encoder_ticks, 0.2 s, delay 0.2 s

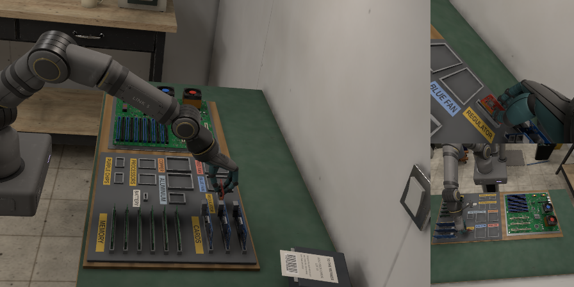R joints 33 39 25 83 -12 25 -10, 622 -106 64, 1 -1 -100, 100 2 1, 4, tips 13 31 104, 20 48 105, 5 47 105. Torso joints 544. Base. Camera 381 -1149 798, 17 85 -49, 98 -12 13
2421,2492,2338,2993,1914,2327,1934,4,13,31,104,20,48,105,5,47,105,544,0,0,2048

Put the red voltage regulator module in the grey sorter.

2424,2500,2341,3000,1911,2312,1924,0,13,39,101,19,44,104,5,42,103,544,0,0,2048
